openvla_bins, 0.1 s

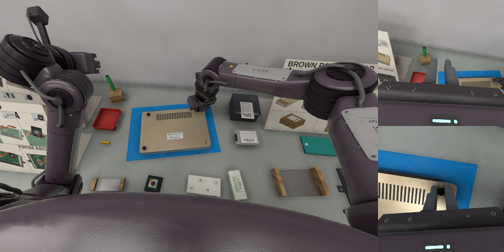R 42 -84 752, -11 24 97, 94 -28 17, 14. L -288 -184 473, -1 -34 94, 100 -1 0, 14. Base. Camera 640, 0 -52 -85

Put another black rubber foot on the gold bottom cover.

128 129 130 128 128 128 0 128 128 128 128 128 128 33 128 128 128
